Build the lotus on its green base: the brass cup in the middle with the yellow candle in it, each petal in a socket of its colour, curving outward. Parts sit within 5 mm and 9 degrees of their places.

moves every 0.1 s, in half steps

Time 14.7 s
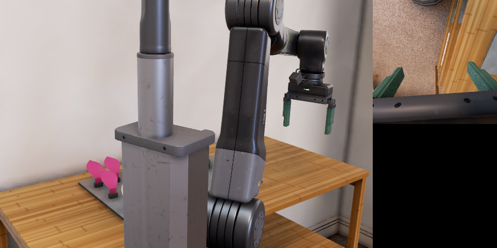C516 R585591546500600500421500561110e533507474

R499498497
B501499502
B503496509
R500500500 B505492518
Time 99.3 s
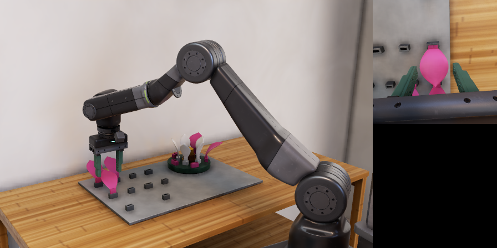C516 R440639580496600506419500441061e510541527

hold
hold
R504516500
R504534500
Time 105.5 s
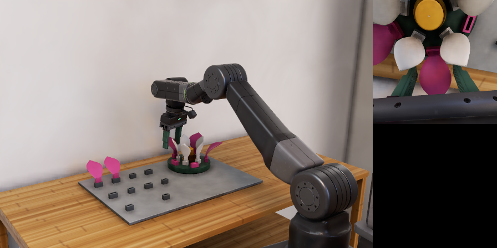C516 R488642658491599507441500420061e530562572

R500490498
R500476500
R497456494
R493434489500502498500
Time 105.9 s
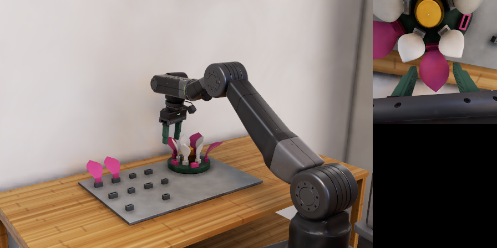C516 R487635658491599507440500420061e530560571

R475426470498504498500
R451430451498508498500
R433446433498512496500
R422464422496514496500
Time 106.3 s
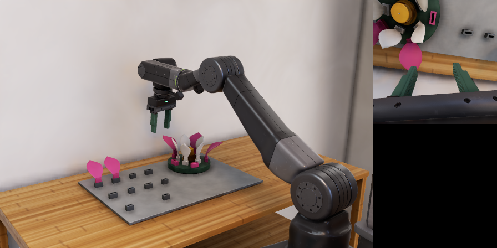C516 R478623649494600506436500423061e526555564

R419480418496516496495
R419490418496516496500
R417498418496514496500
R417506418496514496500
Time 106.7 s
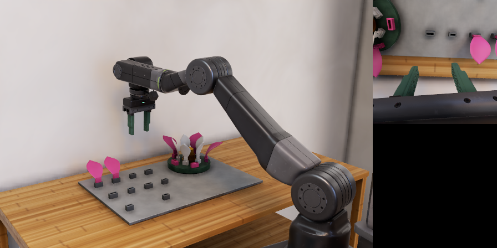C516 R457620629498600503427500432056e517555555

R419518418496514498500
R423530419496514498500
R435546432496512498500
R450566449498510498500
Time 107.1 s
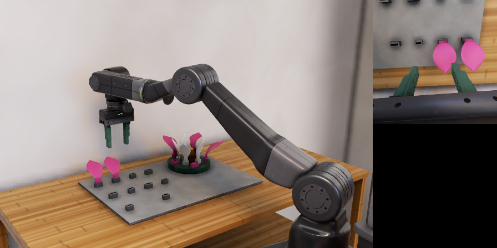C516 R443627615500600501421500439056e507559548

R471566469
R488550485500502500500
R500526496
R502510500
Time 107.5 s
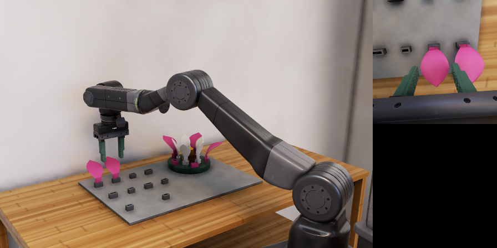C516 R438639611500600500419501441056e504563547

hold
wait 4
R504496500
hold
R504498500
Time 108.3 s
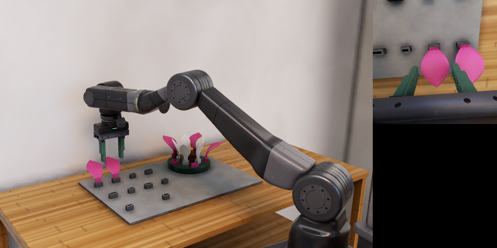C516 R439639611500600500419500441056e504563547

hold
hold
R502510500
R502520498
R502526498
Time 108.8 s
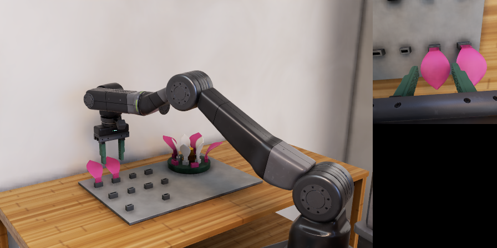C516 R438641611500600500419500441056e504564547

R504524498
R504520500
R502514500
hold
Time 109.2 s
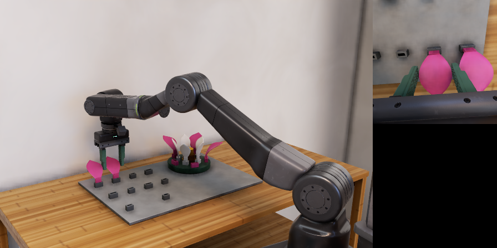C516 R439646611500600500419500441056e503565547

hold
R502498500500500500484
hold
hold
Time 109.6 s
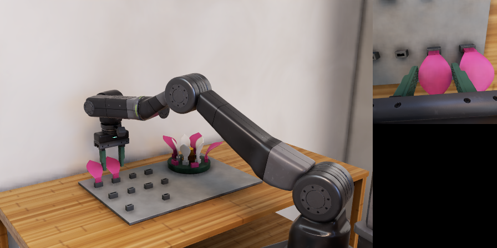C516 R438646611500600500419501441056e503566547

hold
hold
hold
hold
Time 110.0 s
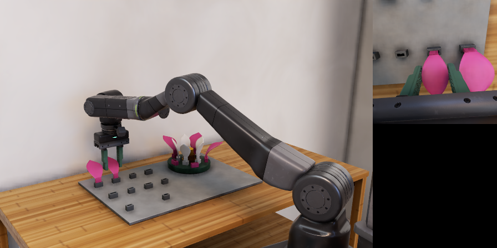C516 R438646611500600500419501441043e503566547

R504482498
R504462498
R506434499500498502500
R510414501500490502500
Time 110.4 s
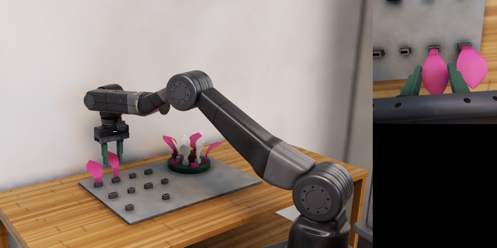C516 R439639611500600500420500440043e504563547

R527398505500474500500
R545394507500454500500
R564406512500434500500
R578424514500418500500
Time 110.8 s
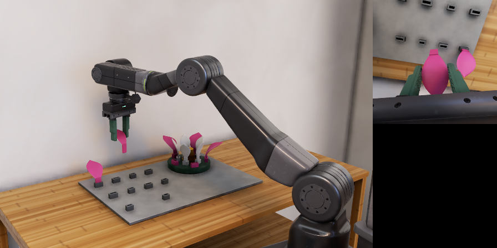C516 R447618612499600501443500418043e512551545

R584448515500410500500
R586464515500406502500
R586476515500406502500
R586484515500406500500
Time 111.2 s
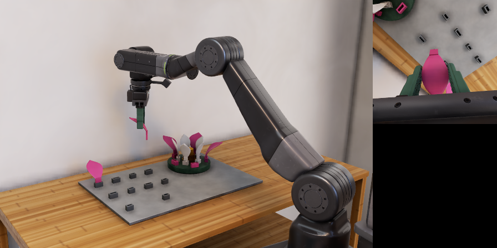C516 R465609616498600500508500400043e524538544

R586492515500406500500
R586498515500406502500
R588502515500406502500
R586504513500406500500
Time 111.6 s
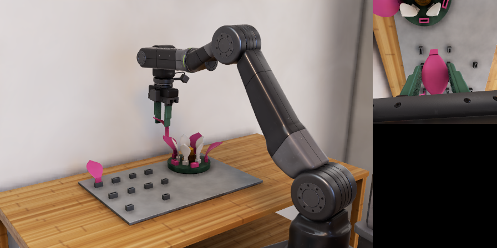C516 R484609620498600498570501429043e535531544

R586510513500406500500
R586518515500406500500
R584530515500408500500
R578540514500414500500
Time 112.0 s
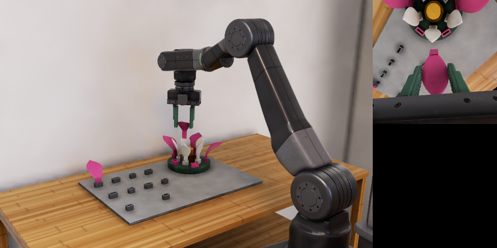C516 R502613623499600497600501491043e543528546

R563554510498430500500
R547562505500450500500
R526556503500472500500
R510540499500488500500
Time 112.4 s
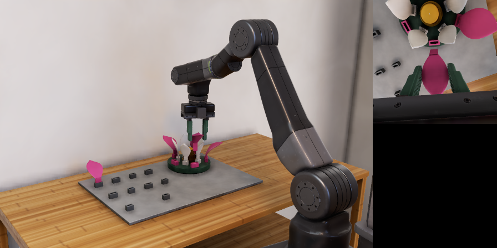C516 R512626625500600496596501529043e545529549

R502520498
R500506498
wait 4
R500498498
hold
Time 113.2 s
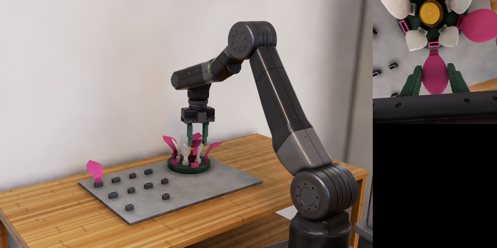C516 R512629625500600496595501531043e545530550

hold
hold
R500514500502500500500
R498530502504502500500
R498534502
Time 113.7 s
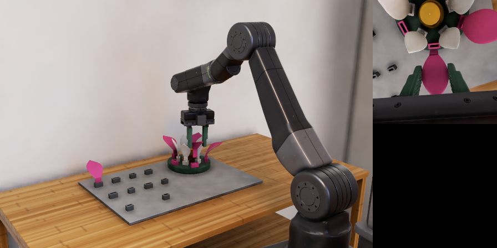C516 R512632625500600497595500530043e544531551

R500528500
R502522498
R502518498
R502516500
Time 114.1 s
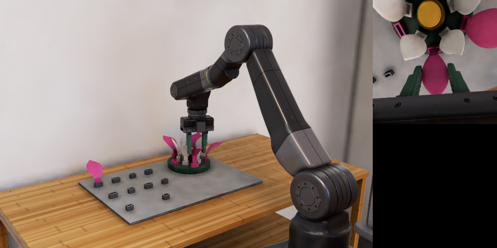C516 R511637625501600498595500530043e542532552

R502518500
R500520498
R500520498
R500514500
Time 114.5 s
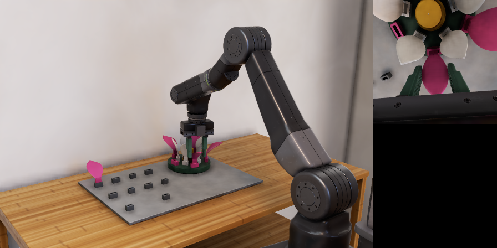C516 R512641625501600498595500530043e542534554

R500508500
hold
hold
R500508500500500500518
hold
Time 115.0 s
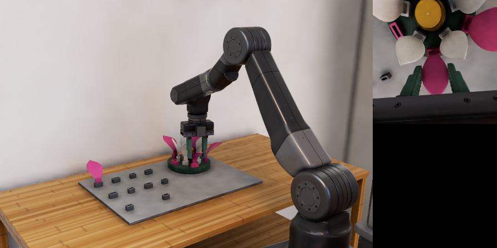C516 R512641625501600498595500530043e542534554

hold
hold
hold
hold
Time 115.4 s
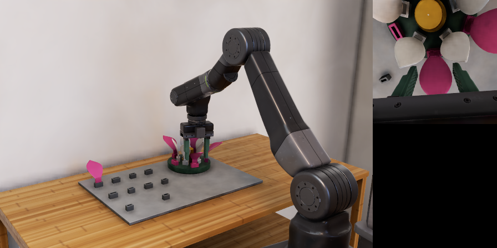C516 R511642625501600498595500530061e541534554

R502488498
R502474498
R498452498500504502500
R490430497500510500500
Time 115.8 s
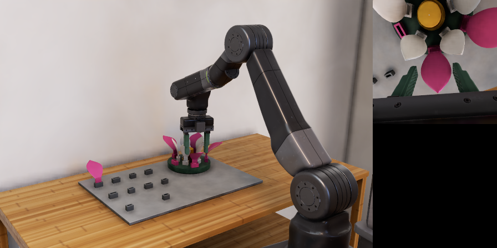C516 R511635625500600498596501528061e543532552

R473414491500526500500
R448414481500548500500
R427424477498568500500
R411444473498582500500
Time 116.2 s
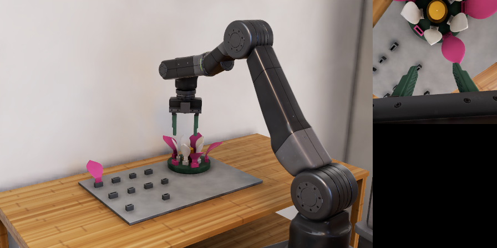C516 R498618622499600497599501488061e541529546

R405462472498590500500
R402474470498594500500
R402482470498594502500
R402488470498594502500
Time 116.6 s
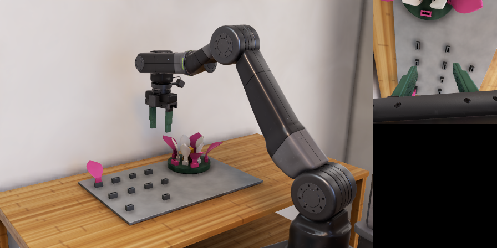C516 R477613615497600498569500427061e533532544

R402494470498594502500
R403500472500592502500
R403504472500592502500
R405508472498594502500
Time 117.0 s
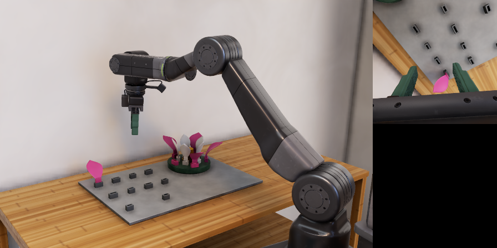C516 R455613609495600500507500400061e521539542

R405516474500594504500
R405524474500594504500
R407538473500590502500
R413556475500584502500
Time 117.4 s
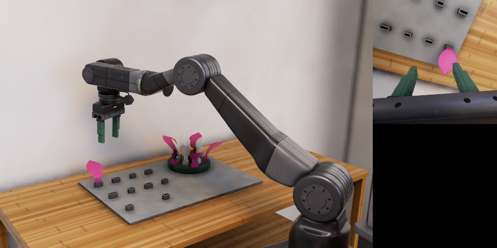C516 R437619604495600503449500414061e508551540

R429570479500570502500
R454578485500550502500
R477572492500528502500
R492552497500512502500
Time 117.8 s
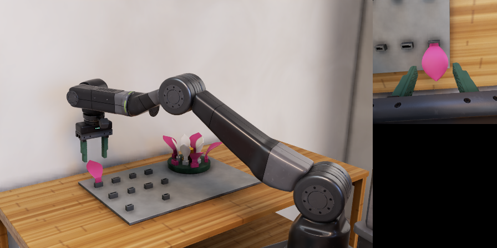C516 R425636601496600505419500441061e499564540

R500528498
R502510498
hold
hold
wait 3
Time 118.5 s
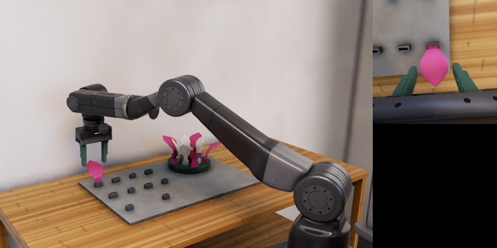C516 R425639601496600505419500441061e498566540

R506496499
hold
hold
R502498500
